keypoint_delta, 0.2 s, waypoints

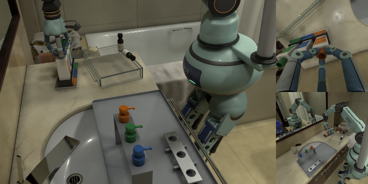R -320 482 985, 1 100 1, -63 1 -77, 18, tips 0 -17 146, 15 8 146, -15 8 146. Base. Camera 1413, -1 57 82, 100 1 0

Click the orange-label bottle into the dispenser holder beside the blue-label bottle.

R500513501491500489509500511t500512495i486491492m515492492 B500500500
